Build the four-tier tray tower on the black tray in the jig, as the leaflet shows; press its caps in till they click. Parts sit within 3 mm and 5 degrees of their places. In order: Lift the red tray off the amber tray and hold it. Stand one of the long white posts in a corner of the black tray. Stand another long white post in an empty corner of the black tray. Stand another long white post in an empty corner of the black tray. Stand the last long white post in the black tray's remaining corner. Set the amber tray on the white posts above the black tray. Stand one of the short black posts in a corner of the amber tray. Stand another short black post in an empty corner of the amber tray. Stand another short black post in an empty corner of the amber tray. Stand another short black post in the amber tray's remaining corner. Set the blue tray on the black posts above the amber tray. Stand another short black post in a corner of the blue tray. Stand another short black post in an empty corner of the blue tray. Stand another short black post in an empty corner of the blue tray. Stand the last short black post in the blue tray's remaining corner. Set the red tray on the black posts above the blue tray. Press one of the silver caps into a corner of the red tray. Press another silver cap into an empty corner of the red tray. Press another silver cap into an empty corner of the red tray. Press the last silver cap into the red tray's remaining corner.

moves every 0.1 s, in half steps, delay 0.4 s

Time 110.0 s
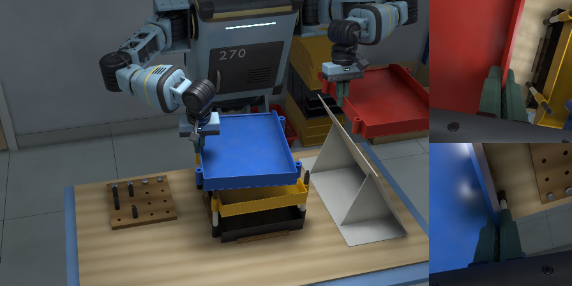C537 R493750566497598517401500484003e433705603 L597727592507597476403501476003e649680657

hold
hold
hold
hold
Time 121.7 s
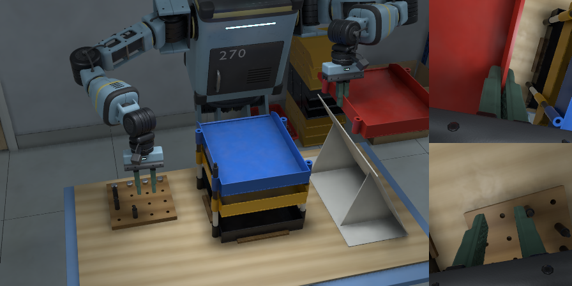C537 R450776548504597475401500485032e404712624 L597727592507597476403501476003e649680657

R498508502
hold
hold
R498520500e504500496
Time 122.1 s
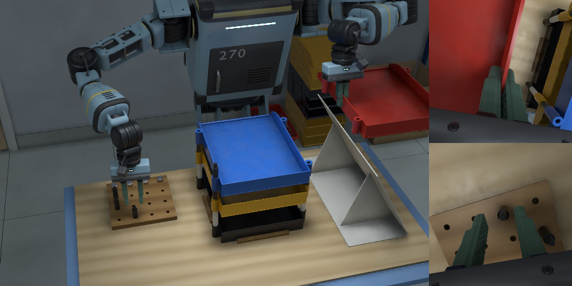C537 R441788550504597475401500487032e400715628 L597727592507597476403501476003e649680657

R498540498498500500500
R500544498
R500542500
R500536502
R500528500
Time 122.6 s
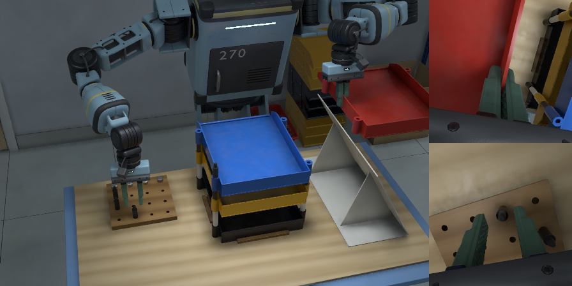C537 R441790550503597475401500487032e401715628 L597727592507597476403501476003e649680657

R500514500
R500504500
hold
R500500500500500500468
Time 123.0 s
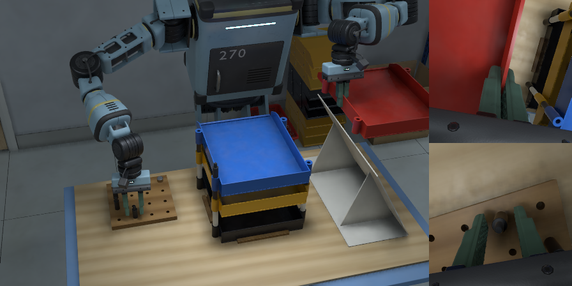C537 R441799550503597474401500487032e402718627 L597727592507597476403501476003e649680657

hold
hold
hold
R498488500
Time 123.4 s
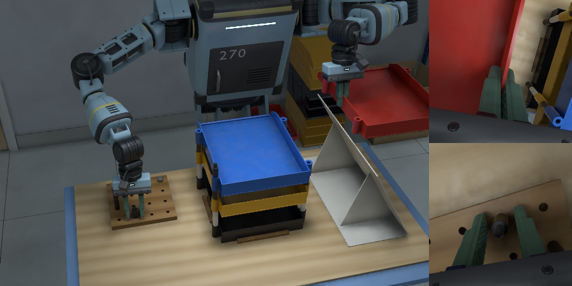C537 R441801550503596474401500487030e403719627 L597727592507597476403501477003e649680657

R498468500
R502440500
R504412502
R508394501
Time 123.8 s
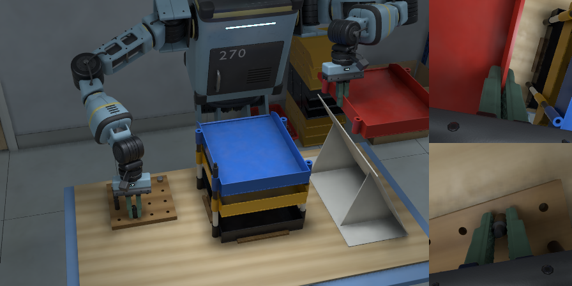C537 R441801550503597474401500487015e403719627 L597727592507597476403501477003e649680657

R514390503
R522390502
R532392501e507468487
R546400499502498500500e516468478
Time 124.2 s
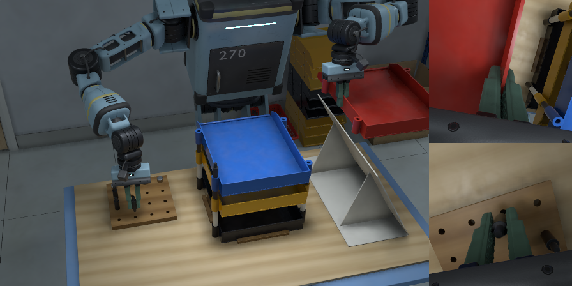C537 R441788550503596474401500487015e400715628 L597727592507597476403501477003e649680657

R560406500502494500500
R574418501500490500500
R586436499500486502500
R598450498500486500500
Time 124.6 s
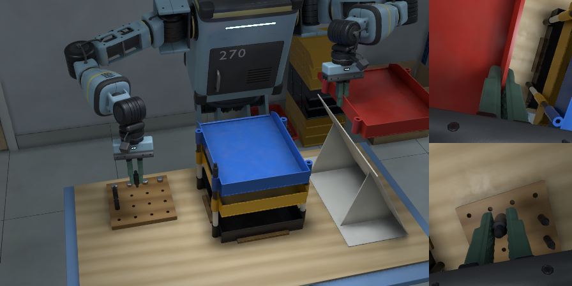C537 R447762550504596474401500487015e401706627 L597727592507597476403501476003e649680657

R606466499500488500500
R611480501500488500500
R611486501500488500500e568486453
R613490501500488498500
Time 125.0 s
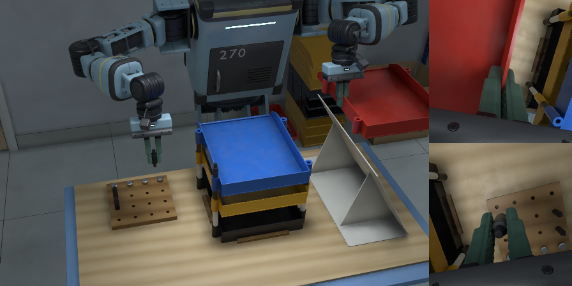C537 R465745550505597475402500478015e410703618 L597727592507597476403501476003e649680657

R613490501500488498500
R613490501500488500500
R612490499498488500500
R613492501498488500500
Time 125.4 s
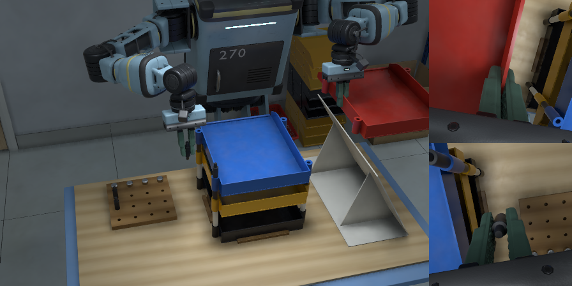C537 R486741550507597476404500471015e421701609 L597727592507597476403501476003e649680657

R613490501500488500500
R611490501500488498500
R613490501500488498500
R613492501498486500500
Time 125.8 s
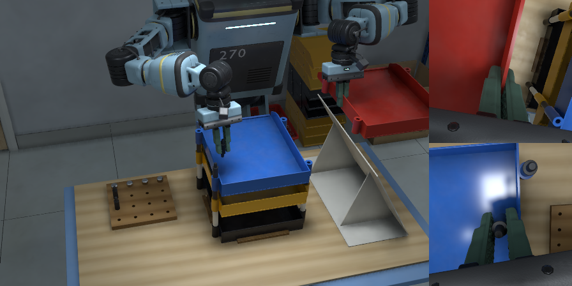C537 R511739550510597476407500462015e439699601 L597727592507597476403501476003e649680657

R615494501498484500500
R613500501500486498500
R613506501500488498500
R592516499498492500500
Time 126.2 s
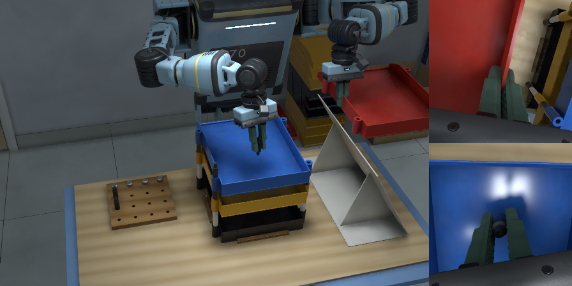C537 R536737550512597478411501454015e461697597 L597727592507597476403501476003e649680657

R558526498498496500500
R526524499
R508512499
hold
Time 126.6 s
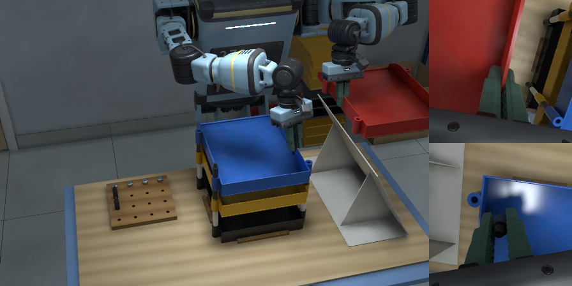C537 R561737551514597480417501445015e486696599 L597727592507597476403501476003e649680657

hold
hold
R500510500
R498518500
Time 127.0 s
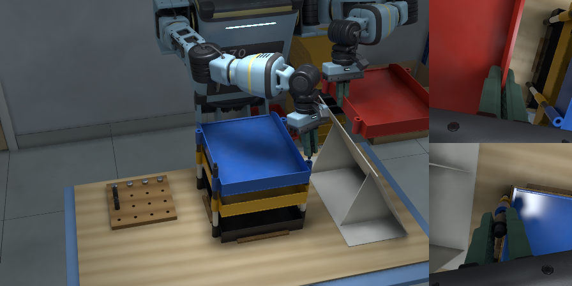C537 R569741550515597479418500443015e496697602 L597727592507597476403501477003e649680657

R498520500
R500518500
R500520500
R500518500
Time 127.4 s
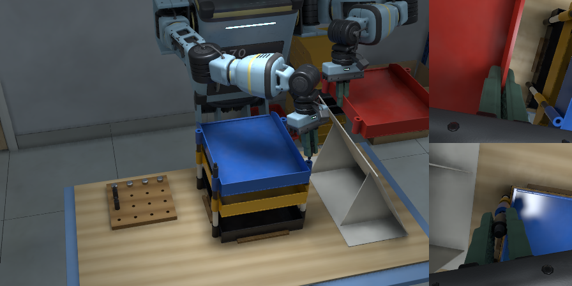C537 R569742550515597479418500443015e496698602 L597727592507597476403501477003e649680657

R498510500
hold
hold
R500502500500500500500
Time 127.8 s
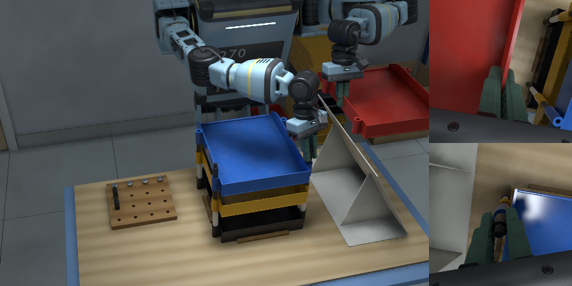C537 R569746551515597479418500443015e495700602 L597727592507597476403501476003e649680657

R500502500500500500517
hold
hold
hold
R500496502
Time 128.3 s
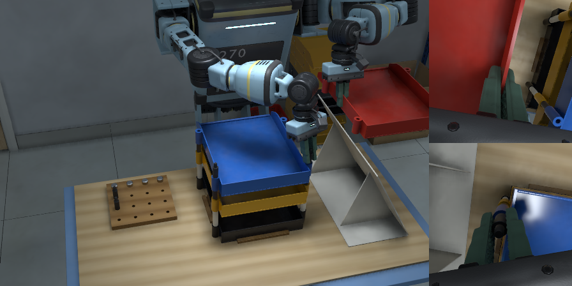C537 R569747551515597479418500443015e495701602 L597727592507597476403501476003e649680657

R500480502
R498460500
R492432501
R480414504
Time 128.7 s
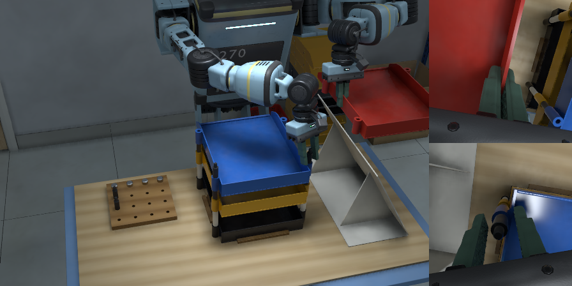C537 R569748550515597479418500443032e495701602 L597727592507597476403501477003e649680657

R453418509500502500500
R425440512500504500500
R403472512500510500500
R393496515502512500500
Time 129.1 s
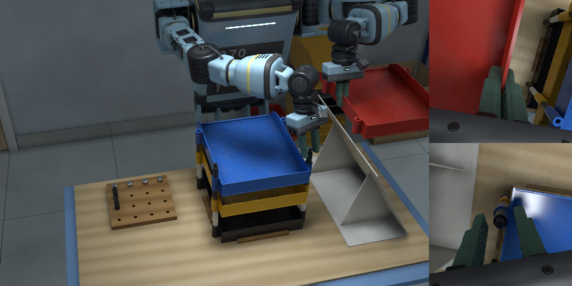C537 R569739551515597479418500443032e495696602 L597727592507597476403501477003e649680657

R393516515502512500500
R395526517500512500500
R397532516502510502500
R395534515502510502500
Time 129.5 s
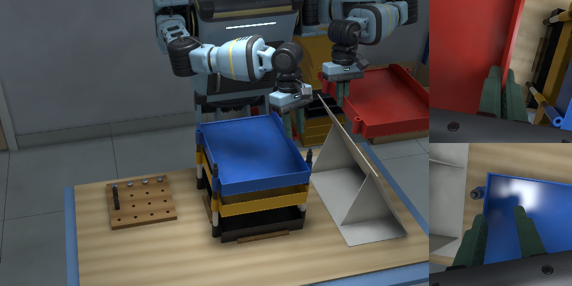C537 R554726553514596478416500446032e478690599 L597727592507597476403501477003e649680657

R395536515502510500500
R397536516502510500500
R399532516502510502500
R399532516500508502500
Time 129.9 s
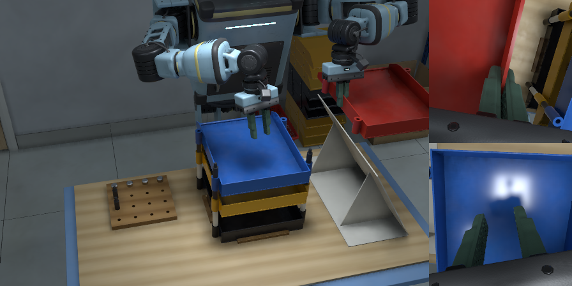C537 R531730556513596477411500453032e454694598 L597727592507597476403501477003e649680657

R399532514500508500500
R399534514502510500500
R397532514502510500500
R399532516500510500500
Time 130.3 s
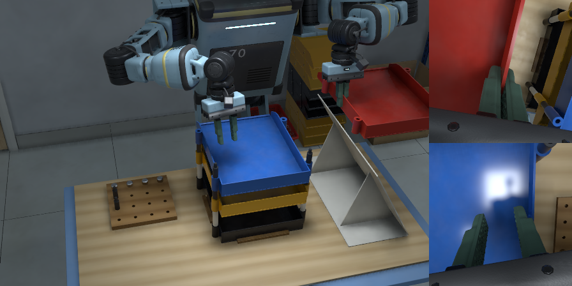C537 R509737559511597476408500460032e433699603 L597727592507597476403501477003e649680657

R399532516500510502500
R399532516500508502500
R401532514500508500500
R399532514500510500500
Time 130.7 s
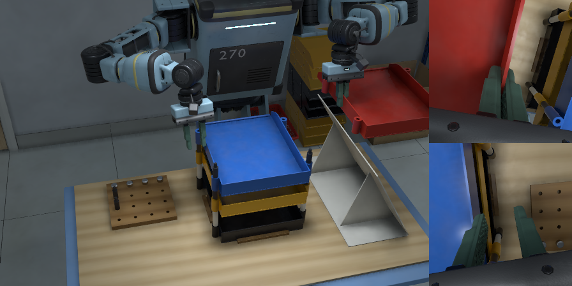C537 R486744562509597476406501467032e414703614 L597727592507597476403501477003e649680657

R399536514500510500500
R403538514500510500500
R405544514500512500500
R409552513500512500500
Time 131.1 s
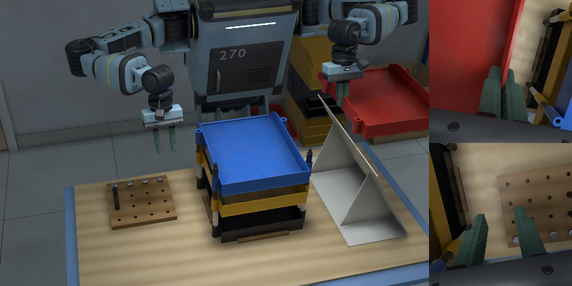C537 R464751566507596475404500473032e400706628 L597727592507597476403501477003e649680657

R417564512502510500500
R427574511500506500500
R442586508
R460588504500502500500
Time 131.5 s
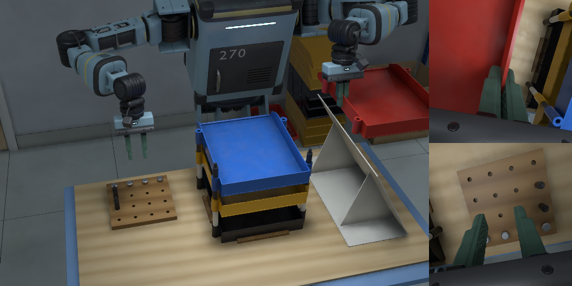C537 R442760569505596474402500481032e390706643 L597727592507597476403501477003e649680657

R478572502
R492550501
R498524502
R500508502
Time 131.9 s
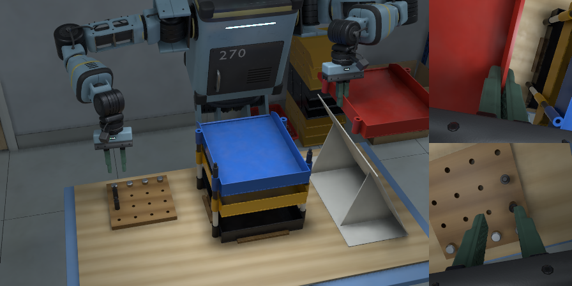C537 R426776571504597474401500486032e387706651 L597727592507597476403501477003e649680657

hold
hold
R500520500
R502540500
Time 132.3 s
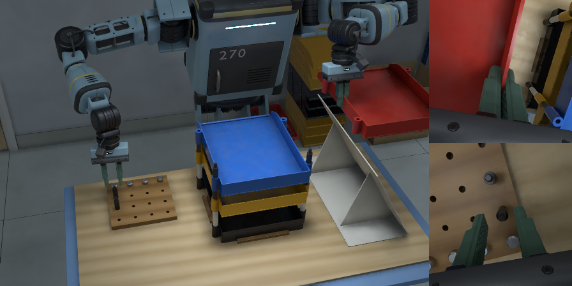C537 R423788572504597475401500487032e387708650 L597727592507597476403501476003e649680657

R502546500500500502500
R500538500
R498534500
R500528500
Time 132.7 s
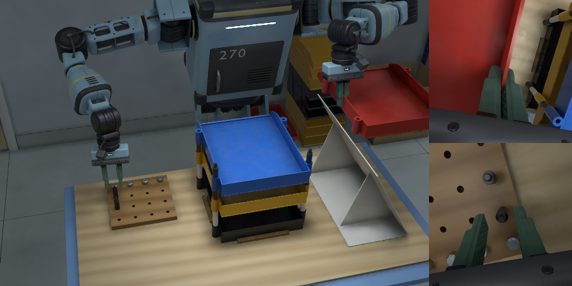C537 R423791572504597475401500487032e387708650 L597727592507597476403501476003e649680657

R500516502
hold
hold
R500500500500500500468
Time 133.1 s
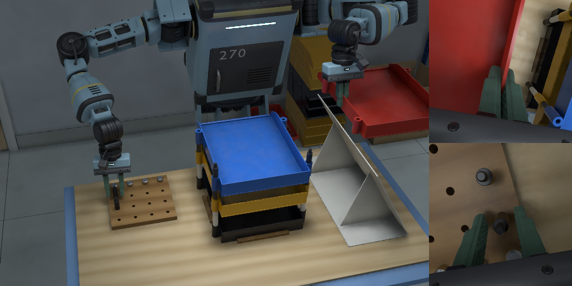C537 R423800572503597475401500487032e389711647 L597727592507597476403501477003e649680657

hold
hold
hold
R500496500
R500478500
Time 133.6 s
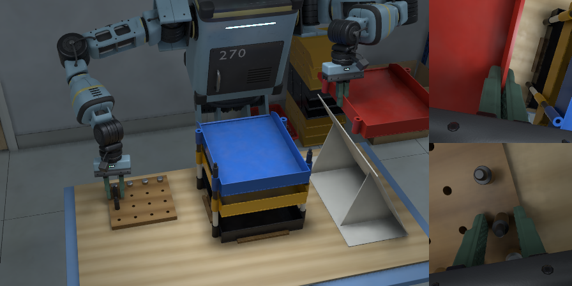C537 R423801572503597475401500487017e389712646 L597727592507597476403501477003e649680657

R500456500
R502426502
R506402501
R510392503
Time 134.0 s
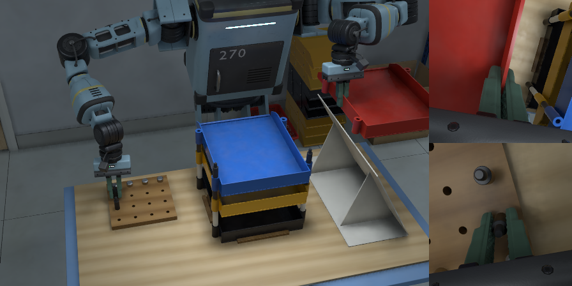C537 R423800572503597475401499487015e389711647 L597727592507597476403501476003e649680657

R517392504
R527394507
R535398509
R547404511500496500500
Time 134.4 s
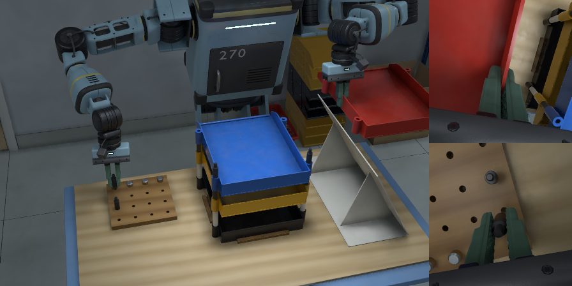C537 R424786572503597474401499487015e387708651 L597727592507597476403501477003e649680657

R562412516500494500500
R576426518500492500500e512492463
R589440521502490500500
R601454524500490500500
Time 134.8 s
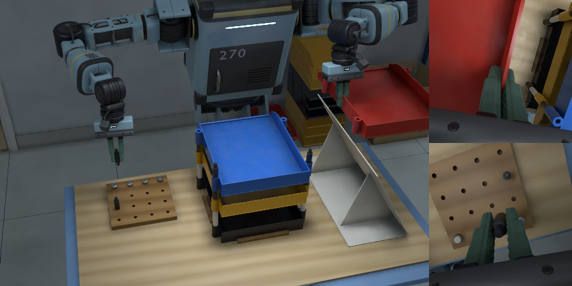C537 R429762573503597474401500487015e386704653 L597727592507597476403501476003e649680657

R605474526500492500500
R605486526502492500500
R607490525502492498500e547492429
R607490527500492498500
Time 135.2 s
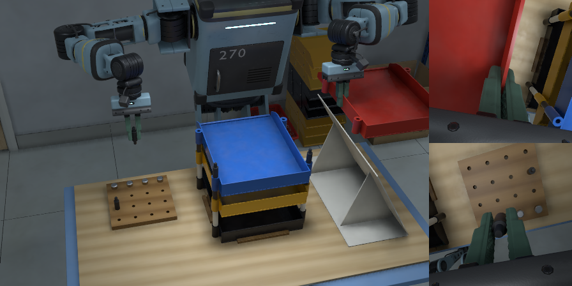C537 R445745577505597474402500481015e389703646 L597727592507597476403501477003e649680657

R607490527500490500500
R607492527500490500500
R607492525500492500500
R607490525500492498500e588484435
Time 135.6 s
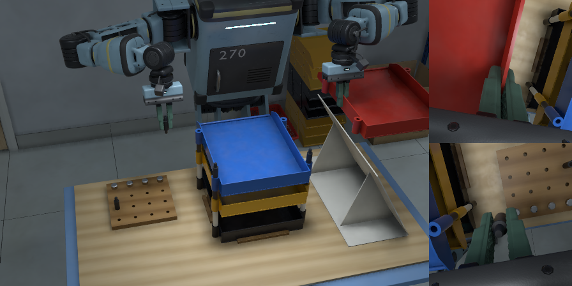C537 R472741583506597475403500475015e401702627 L597727592507597476403501476003e649680657

R607490525500492498500
R607490525500492498500
R607492525500492500500
R609492525500492500500
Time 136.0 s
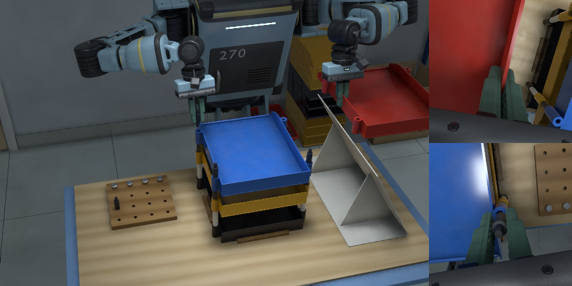C537 R493739588507597476405499469015e413701614 L597727592507597476403501476003e649680657

R609492527500492498500
R607494527500490498500
R607498527500488498500
R605504526500490500500e604490494
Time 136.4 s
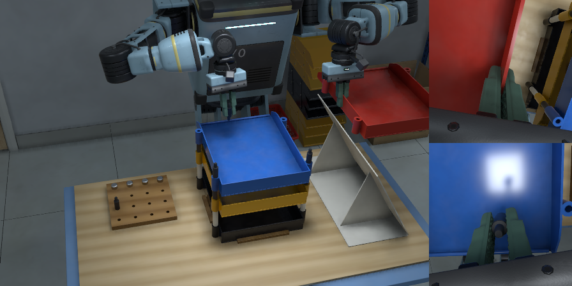C537 R517737594509597476407500463015e435698602 L597727592507597476403501476003e649680657

R599512524500492500500e597492500
R572522517
R539528510
R515520505
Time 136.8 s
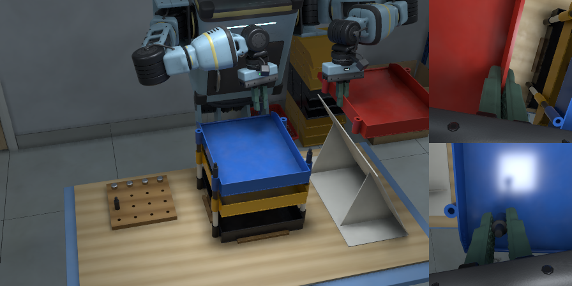C537 R541736600511597477410500457015e460696597 L597727592507597476403501476003e649680657

hold
hold
hold
R498508500
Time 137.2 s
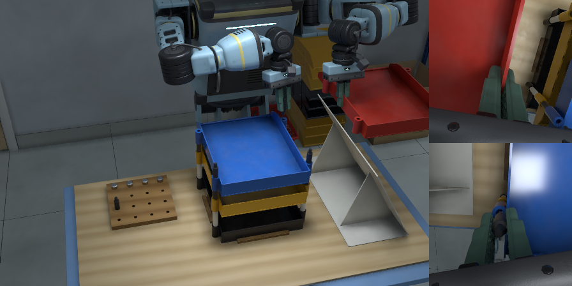C537 R557740604512597478412500453015e475696597 L597727592507597476403501476003e649680657

R498518500
R498520500
R498518500
R500518500
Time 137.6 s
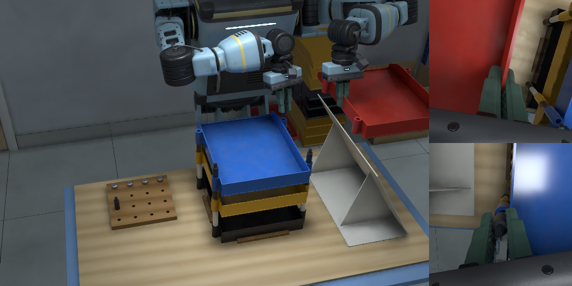C537 R557741604512597477412500453015e476697597 L597727592507597476403501477003e649680657

R500518500
R500512500
hold
hold
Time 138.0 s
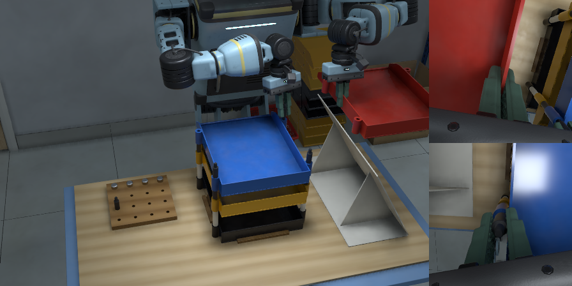C537 R557745604512597477411500453015e475699597 L597727592507597476403501476003e649680657

R500502500500500500517
hold
hold
hold
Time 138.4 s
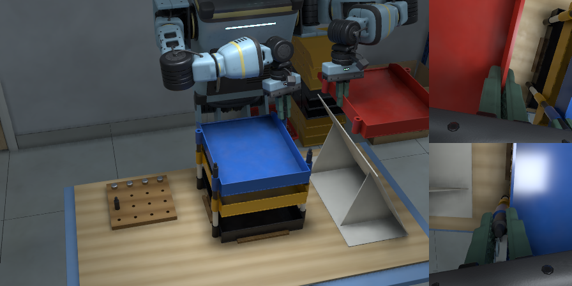C537 R557747604512597477411500453015e475700597 L597727592507597476403501476003e649680657

R498490502
R500470502
R498442498
R494414497
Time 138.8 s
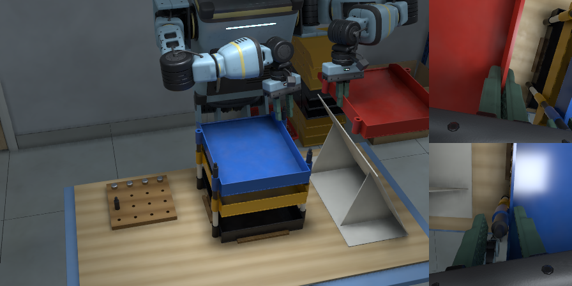C537 R557747604512597477411500454032e475700597 L597727592507597476403501476003e649680657

R477402492
R454406486
R429434477500504500500
R408468469500508500500e406470505
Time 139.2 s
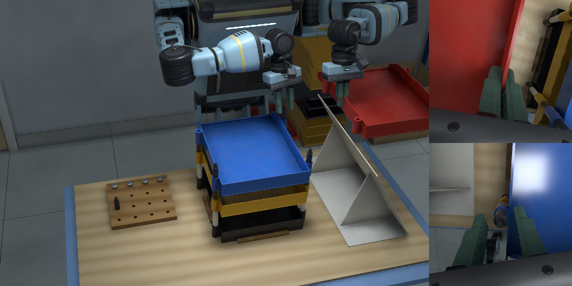C537 R556735604512597477412500453032e475694597 L597727592507597476403501477003e649680657

R398500466500510500500e392486509
R398522466500510500500e397508512
R400538468500510502500
R404542467500508502500
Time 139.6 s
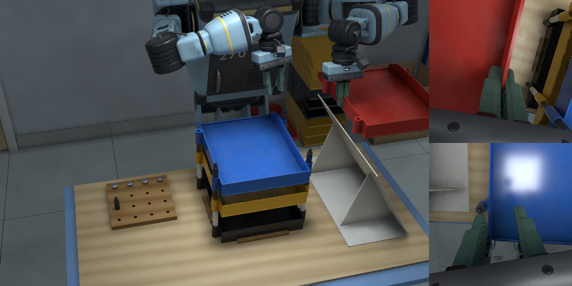C537 R542721599512597477410501456032e461686598 L597727592507597476403501477003e649680657

R404544467500508500500
R404544467500508500500
R404546467500508500500
R404546467500506502500
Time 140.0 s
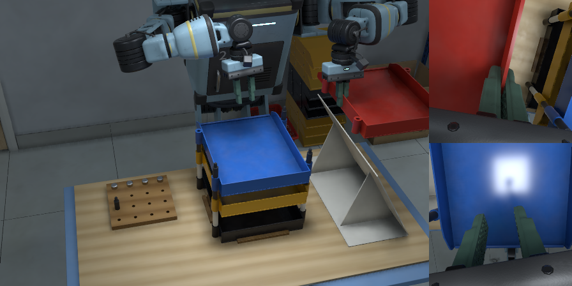C537 R520728592510597476407500462032e439690602 L597727592507597476403501477003e649680657

R404546467500506502500
R404544467500508500500
R404544467500508500500
R404544467500508500500
